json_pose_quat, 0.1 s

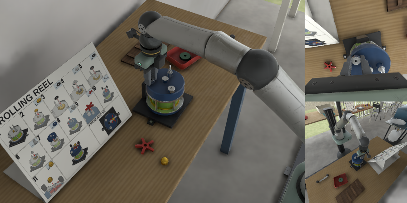R 670 -36 141, 0 0 -100, -14 -99 0, 23. Camera 195 784 1056, 34 -59 -74, -87 -50 1
{"arm": {"position": [0.670, -0.036, 0.141], "rotation": [0.002, -0.997, 0.072, 0.000], "gripper": 0.023}}

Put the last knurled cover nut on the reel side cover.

{"arm": {"gripper": 0.038}}
